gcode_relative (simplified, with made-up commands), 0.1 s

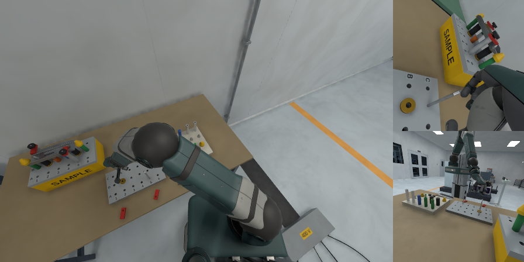R 311 591 157, 14 0 -99, 23 97 3, 28, tips 16 17 107, 16 77 107, 6 44 74. Base. Head 0 54. Camera 13 173 898, 59 0 -81, 0 -100 0

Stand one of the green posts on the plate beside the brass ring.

G91 G1 X1.2 Y-1.1 Z2.6 A0.0 B0.1 C-0.2 S28.5
